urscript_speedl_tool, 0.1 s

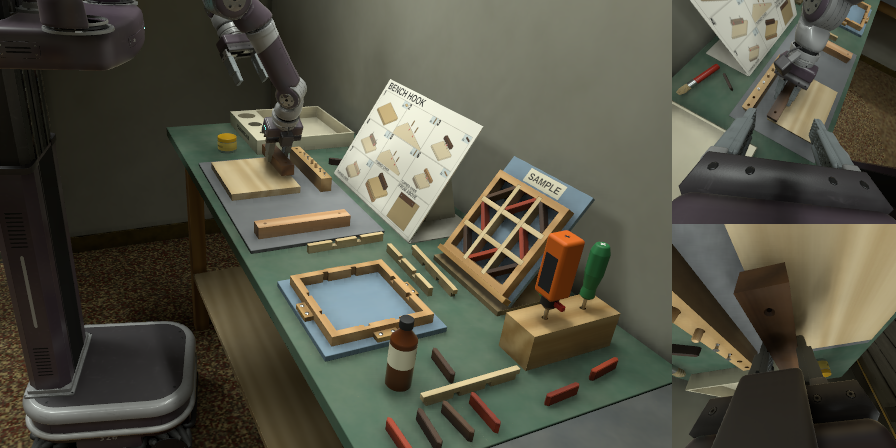R -126 575 1521, -18 89 42, -92 0 -40, 35. L -206 393 1615, 46 74 -49, -72 -1 -69, 75. Base. Camera 637, 3 45 89, 100 -6 0

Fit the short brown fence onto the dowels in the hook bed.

speedl(in_tool([0.000, 0.000, 0.000, 0.00, 0.00, 0.00]), a=5) # right
rq_move(189) # right
speedl(in_tool([0.000, 0.000, 0.000, 0.00, 0.00, 0.00]), a=5) # left
rq_move(52) # left
set_base([0.000, 0.000, 0.00])
